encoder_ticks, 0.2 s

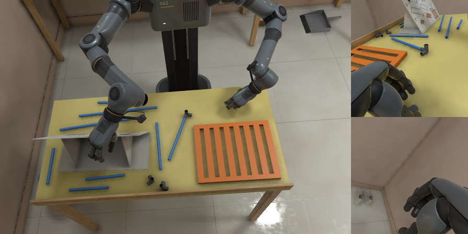R joints 75 49 -59 71 33 -86 76, 776 -316 1131, 19 -19 -96, 71 -65 27, 29, tips 17 24 123, 26 70 125, 6 69 124, -13 40 67. L joints -2 57 -15 117 90 -64 -18, 417 209 818, -34 -30 -89, -66 75 0, 31, tips 17 -23 124, 26 -71 125, 6 -70 124, -13 -40 67. Torso joints 653. Base. Camera 1200 -51 2051, -51 -1 -86, 8 99 -6
2905,2608,1380,2852,2425,1072,2914,29,17,24,123,26,70,125,6,69,124,-13,40,67,2027,2695,1876,3374,3072,1319,1844,31,17,-23,124,26,-71,125,6,-70,124,-13,-40,67,653,0,0,2048

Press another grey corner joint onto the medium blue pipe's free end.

2905,2608,1380,2852,2425,1072,2914,29,17,24,123,26,70,125,6,70,124,-13,40,67,2025,2697,1880,3378,3074,1318,1846,31,17,-23,124,25,-71,125,6,-70,124,-13,-40,66,653,0,0,2048
